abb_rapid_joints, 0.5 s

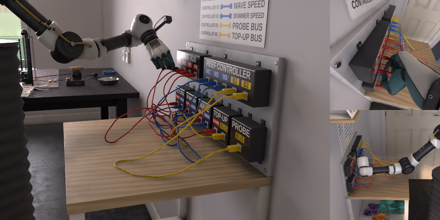R joints 34 22 66 -27 -98 123, 499 -556 188, 36 -31 -88, -65 -76 0, 1, tips 16 35 106, 19 57 108, 6 45 62, -10 43 56, -22 41 51. Torso joints 454. Base. Camera -513 -1307 373, 76 59 -26, 62 -79 1
MoveAbsJ [33.6,22.3,66.4,-27.3,-97.5,123.4], vmax, fine, tool0;
g_MoveTo 0.8;
Set_thumb [16.4,35.1,106.0];
Set_index [18.9,56.6,107.7];
Set_middle [6.1,45.0,62.4];
Set_ring [-10.4,43.2,55.6];
Set_little [-21.9,41.5,50.9];
Set_torso [453.6];
Set_base [0.0,0.0,0.0];

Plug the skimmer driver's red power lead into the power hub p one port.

MoveAbsJ [35.0,22.3,64.5,-27.5,-96.6,123.3], vmax, fine, tool0;
g_MoveTo 0.5;
Set_thumb [21.3,58.0,90.0];
Set_index [23.9,34.6,90.7];
Set_middle [6.1,45.0,62.3];
Set_ring [-10.7,42.7,55.8];
Set_little [-21.2,40.6,51.7];
Set_base [0.1,-0.1,0.0];
